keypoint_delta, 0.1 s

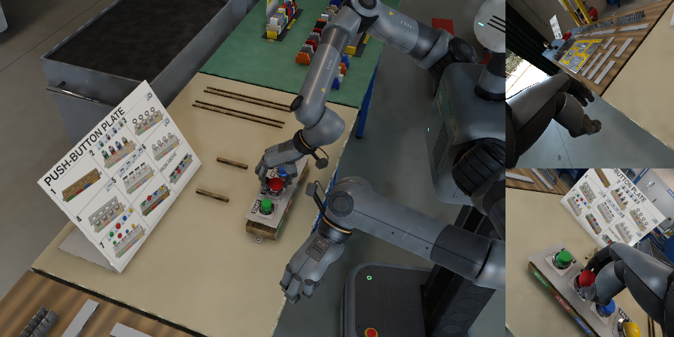R 59 897 848, -4 100 0, -99 -4 11, 32, tips 17 22 123, 26 70 124, 6 70 124, -13 42 57. L 99 842 513, 0 100 0, 68 0 73, 40, tips 17 -19 123, 26 -75 125, 6 -76 124, -13 -41 66. Base. Camera 991, 0 71 71, 100 0 0

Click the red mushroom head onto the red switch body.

R498503500490499503514500500t500499500m500500500r500500500 L497501500497500496503500503t500500500i500500500m500500500r500500500 B500500500
